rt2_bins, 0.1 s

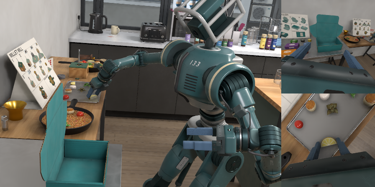R 424 -423 29, 29 -44 -85, -84 -54 -1, 53. L 342 448 222, 83 -53 -17, -56 -82 -15, 110. Base. Camera 764 1106 621, -35 -87 -34, -94 34 8

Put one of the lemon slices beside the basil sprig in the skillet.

0 131 132 138 128 128 131 143 128 128 128 128 128 128 0 128 128 128
